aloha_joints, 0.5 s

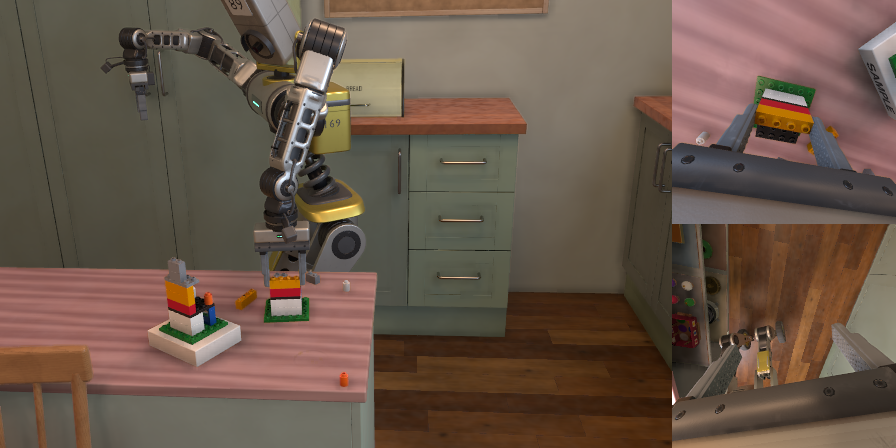R joints 137 63 -119 107 -67 98 -140, 388 -309 303, 0 0 -100, 0 -100 0, 110. L joints -1 134 -61 122 127 -25 55, 181 505 88, 0 0 -100, 96 -28 0, 62. Torso joints 386. Base. Camera 484 1821 725, -28 -89 -36, -95 31 -3
[-0.016, 2.341, -1.068, 2.133, 2.218, -0.430, 0.956, 0.57, 2.396, 1.096, -2.075, 1.864, -1.164, 1.708, -2.438, 1.00, 0.386, 0.000, 0.000, 0.000]

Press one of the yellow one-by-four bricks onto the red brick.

[-0.024, 2.341, -1.067, 2.133, 2.224, -0.423, 0.953, 0.70, 2.395, 1.096, -2.075, 1.865, -1.164, 1.707, -2.438, 1.00, 0.387, 0.000, 0.000, 0.000]
